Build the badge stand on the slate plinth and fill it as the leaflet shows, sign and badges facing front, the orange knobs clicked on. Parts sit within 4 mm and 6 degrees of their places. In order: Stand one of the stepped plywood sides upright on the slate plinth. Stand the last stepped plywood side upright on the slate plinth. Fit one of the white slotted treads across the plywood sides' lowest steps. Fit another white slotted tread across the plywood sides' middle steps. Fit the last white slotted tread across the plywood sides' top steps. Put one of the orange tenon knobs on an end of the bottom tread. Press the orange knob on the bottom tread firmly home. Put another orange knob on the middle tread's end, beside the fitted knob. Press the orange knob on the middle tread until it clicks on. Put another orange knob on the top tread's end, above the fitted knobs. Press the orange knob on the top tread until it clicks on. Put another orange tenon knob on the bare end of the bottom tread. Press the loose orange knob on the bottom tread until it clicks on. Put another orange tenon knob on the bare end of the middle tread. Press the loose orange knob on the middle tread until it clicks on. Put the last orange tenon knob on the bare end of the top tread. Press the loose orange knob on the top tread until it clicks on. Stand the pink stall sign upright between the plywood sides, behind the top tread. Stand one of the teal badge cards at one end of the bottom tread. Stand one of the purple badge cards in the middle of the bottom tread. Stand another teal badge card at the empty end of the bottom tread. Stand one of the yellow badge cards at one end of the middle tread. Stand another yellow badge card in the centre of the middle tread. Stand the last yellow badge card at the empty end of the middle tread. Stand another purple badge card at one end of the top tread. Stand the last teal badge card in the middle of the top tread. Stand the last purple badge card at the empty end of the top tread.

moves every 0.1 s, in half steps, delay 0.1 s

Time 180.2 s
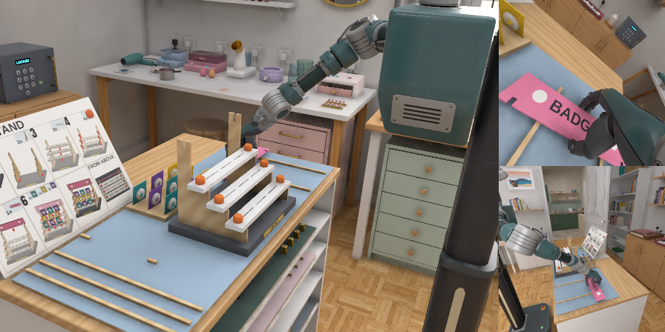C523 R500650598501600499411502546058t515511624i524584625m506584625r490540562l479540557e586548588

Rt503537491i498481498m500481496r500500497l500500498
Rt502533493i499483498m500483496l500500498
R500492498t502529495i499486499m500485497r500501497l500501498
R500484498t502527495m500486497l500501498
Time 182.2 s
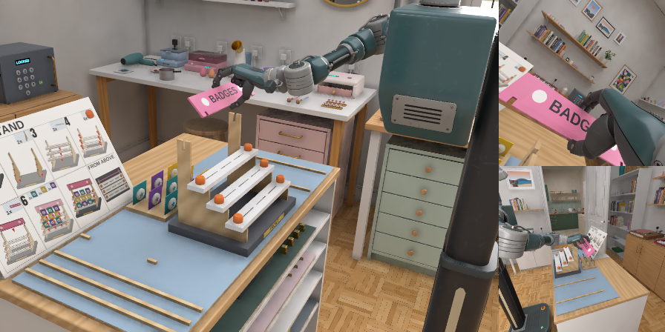C523 R487585564436569534440428533058t515511624i524584625m507584625r490543556l478542551e594547590

R492466426517500533500
R495482423519498533500
R496494421519498533500e438550474
R496502419517498533500t502531494i499485498e432550466
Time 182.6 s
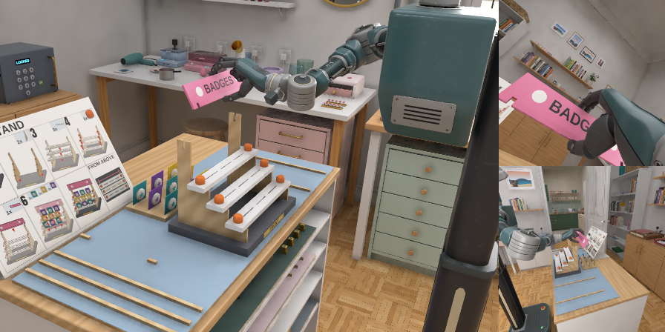C523 R485578549421546541460411523058t515511624i524584625m507584625r490543556l478542551e582557585

R497508417517498535500e433554460
R497514417519498535500t502532493i499484498m499484496e435558452
R498516420517498533500e448564449
R498516428516500528500e471572448
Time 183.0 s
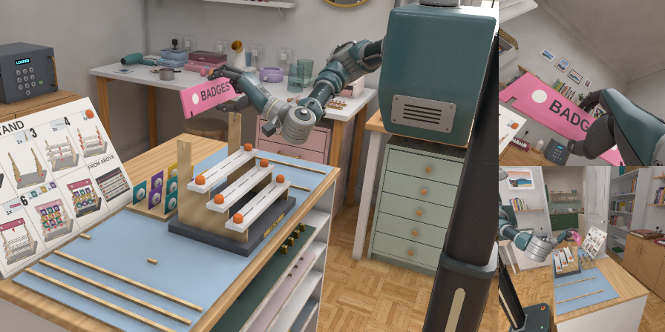C523 R483579532412519544484402510058t515511624i524584625m507584625r490543556l478542551e568570575

R499518442513500524500e490568455
R499522459509498516500e504556464
R500524475506498510500t502531494i499485498m500485497e512542476
R500524490e514528485
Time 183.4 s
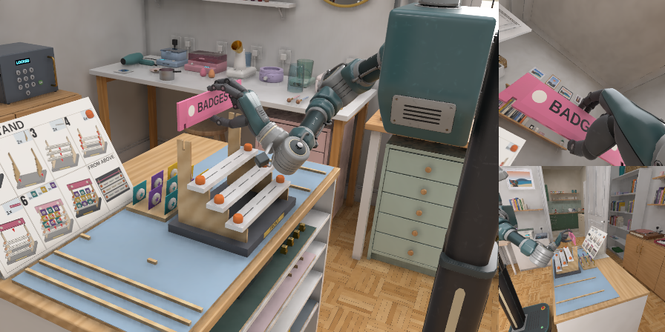C523 R483583521410502544499400503058t515511624i524583625m506584625r490543556l478542551e567583567

R501518496t501530495i499486499e510516492
hold
hold
hold
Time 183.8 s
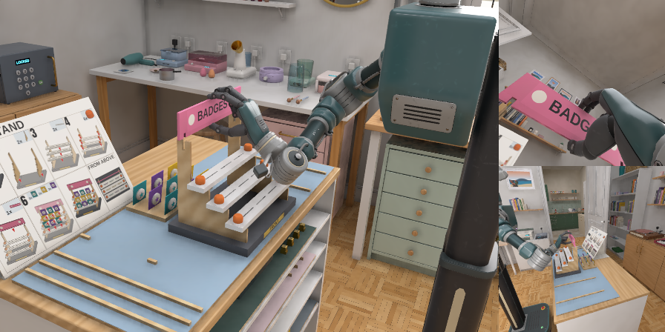C523 R483586520410501544500400502058t515510624i524583625m507584625r490543556l478542551e569585566

R500500498
R500502498t503532494i499486499
R500504498
R500508498
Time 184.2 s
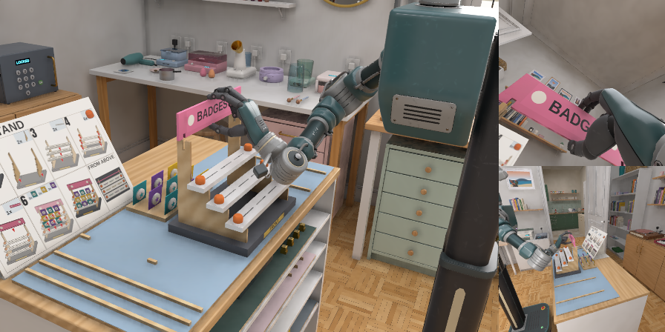C523 R483586521410501544500400502058t515510624i524583625m507584625r490543556l478542551e569585566

R503510497500500502500t503534493i498484498m499484497
R503510497
R501510496
R500508498i499484498
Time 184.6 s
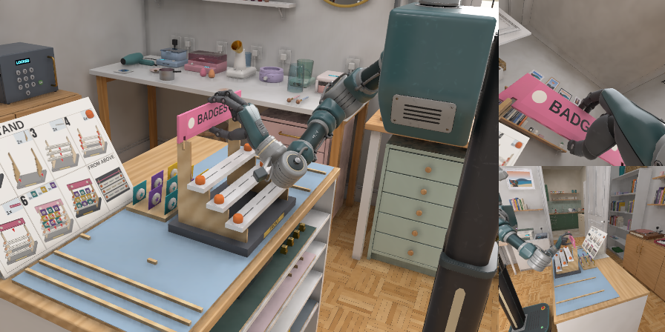C523 R483588521410500544501400502058t515510624i523583625m506583625r490543556l478542551e569586565

R500508498t502534493
R501510496
R501510496
R501508496
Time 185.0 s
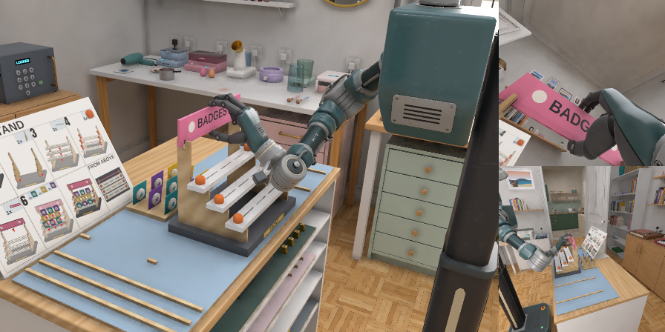C523 R483591521410500544501400502058t515510624i523583625m506583625r490543556l478542551e569587564

R501508496
R500510498t502533493i499485498
R500510498
R500510498
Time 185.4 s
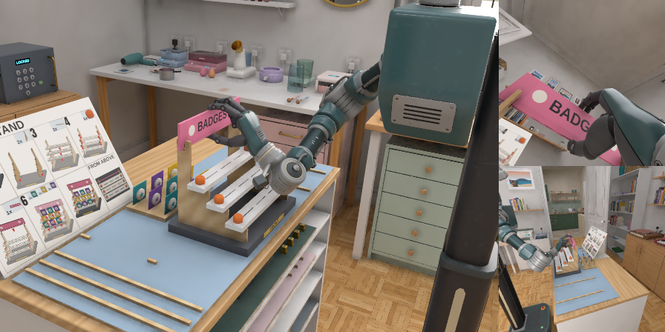C523 R483593521410500544501400502058t515510624i523583625m506583625r490543556l478542551e569588563

R501510496
R501510496t502532494m500485497
R500508498
R500506498
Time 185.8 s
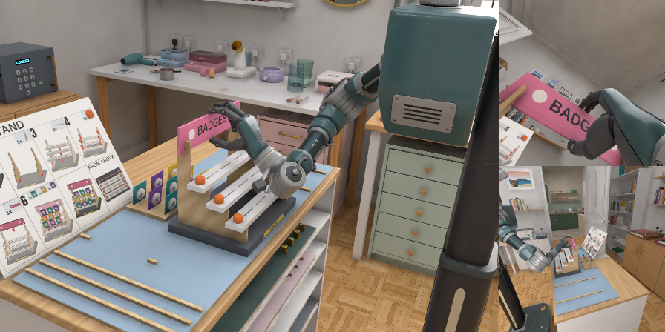C523 R483595521410500544501400502058t515510624i523583625m506584625r490543556l478542551e569589562

R500504498t501531494i499486499
Rt501530494
R501500496
hold
Rt502530494
Rt501516499i500493500m500492499
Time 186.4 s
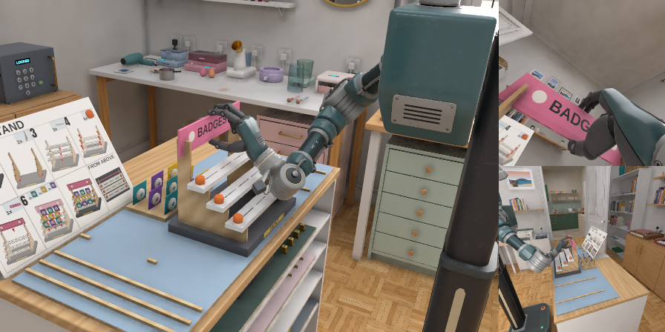C523 R483596521410500544501400502061t515509624i524584625m507585625r490543556l478542551e569589562

Rt500499500i500499500m500499500
Ri500501500m500501500
Rt500499500i500502500m500501500
Rt500499500i500502500m500502500
Rt500498500i500503500m500503500
Rt500491500i500508500m500509500r500499504l500499503
Rt500492500i500507500m500507500
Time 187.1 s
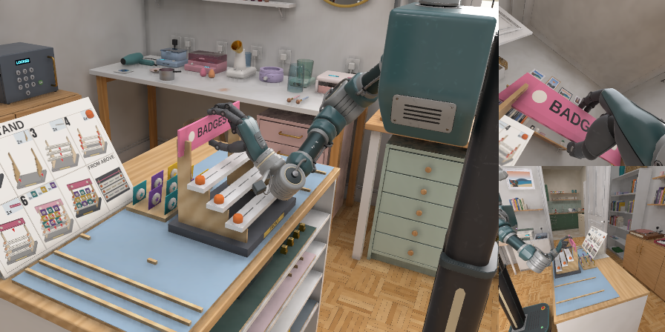C523 R483596521410500544501400502069t515506624i524589626m507589626r490542556l478541551e570589562

Rt500495500i500503500m500503500r500498507l501498506
hold
R507500495t500501500r500500504l500500503
R516498491r500500502l500500502
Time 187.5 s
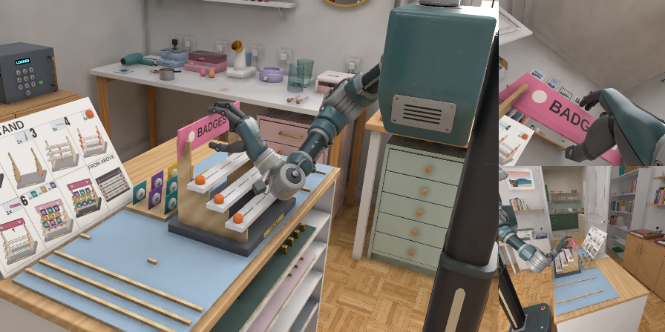C523 R483596520410500544501400502077t515501624i524592626m507593626r490541563l479540557e570589562

R526498485500500498500r500500502l500500502e522512501
R531496480l501499502e529516500
R529484480497500493500t500505500i500495500m500495500r500499502
R516470483493500486500t500511500i500489500m500489500
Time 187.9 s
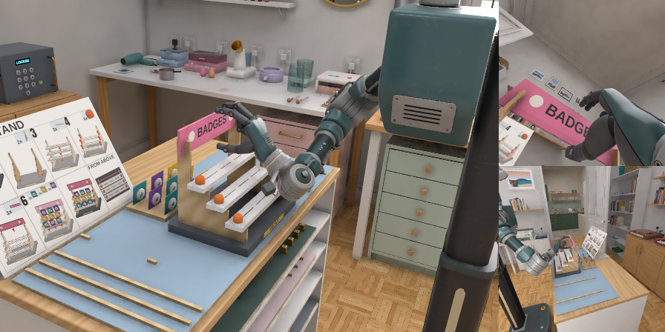C523 R489594517410503544498400503074t515502624i524591626m507592626r490540565l479539559e574592562

R501458486489500477500t500512500i500489500m500488500r500500501
R492448488486500470500t500511500i500489500m500488500
R490442490485500468500t500510500i500488500m500488500
R486440491483500467500t500510500i500488500m500487500e479476512
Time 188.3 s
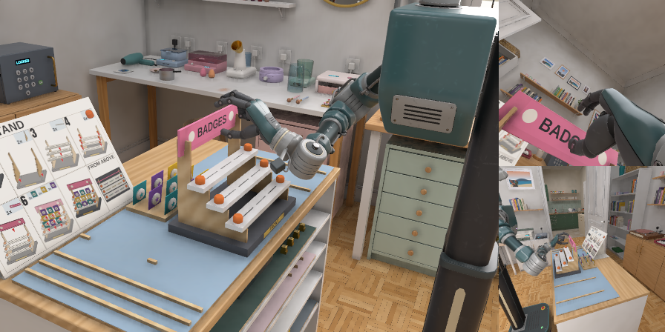C523 R488585515414526543477404513046t515516625i524577626m507576626r490540566l479539560e574589565

R479444493483500467500t500509500i500487500m500487500e468474507
R470448495483500465500t500510500i500494500m500494500e463476502
R463456500483500465500t500510500i500494500m500494500e459474499
R458464503483500467500t501504499i500496499m500496499r500500499e457472498
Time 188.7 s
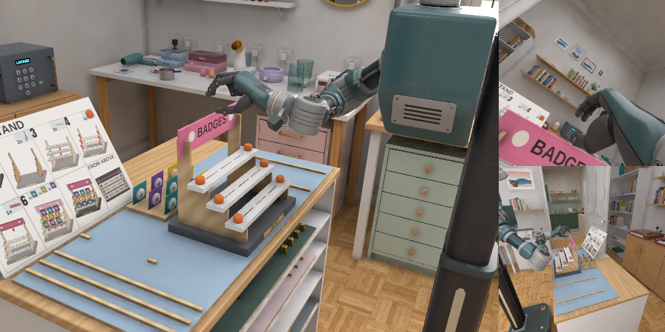C523 R482575515424553538453415525023t515527625i524565626m507565626r490540566l479539560e566583565

R454478506483500465500t501514495i499489497m499490496r500500497l500501498e458474494
R446494510483500465500t500501500i500499500m500499500r500499500l500501500e463476493
R440508511483500465500t501510498i499496499m500496499r500500499l500500499e465478492
R433522513483500465500t499494502i500504501m500504502r500500502l500499501e468482488
